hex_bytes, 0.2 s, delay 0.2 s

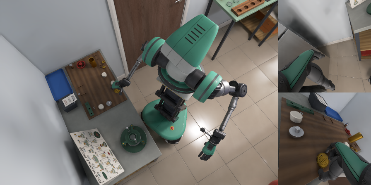R -288 1594 696, 0 100 0, -97 0 26, 41, tips 14 8 117, 15 85 118, 6 43 74, -10 40 66, -22 39 59. L 394 1489 153, 0 100 1, 51 -1 86, 96, tips 15 12 123, 21 -101 126, 4 -106 126, -13 -107 122, -28 -104 102. Base. Camera 1609, -5 92 39, 100 5 0

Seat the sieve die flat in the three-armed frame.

8057FC83F800800800A7C8098297C37FF7DD7CE800800800800800800800800800800800800800800800000800800800800800800800800800800800800800800800800800800
